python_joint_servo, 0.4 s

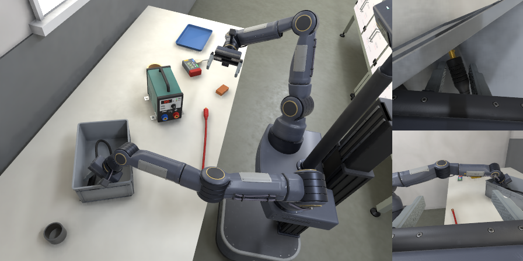R joints 44 16 18 100 57 93 58, 418 -220 304, 14 99 -7, 99 -14 1, 110. L joints 9 81 49 26 86 -52 104, 835 250 34, 62 21 -76, 78 -21 59, 37. Torso joints 448. Camera 464 674 972, 1 -63 -77, -98 -15 11
right.servo_j([0.769, 0.271, 0.313, 1.739, 0.991, 1.628, 1.007])
right.gripper.move(0.110)
left.servo_j([0.163, 1.419, 0.858, 0.450, 1.495, -0.902, 1.820])
left.gripper.move(0.037)
torso.move(0.448)

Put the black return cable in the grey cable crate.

left.servo_j([0.163, 1.380, 0.863, 0.483, 1.500, -0.930, 1.826])
left.gripper.move(0.036)
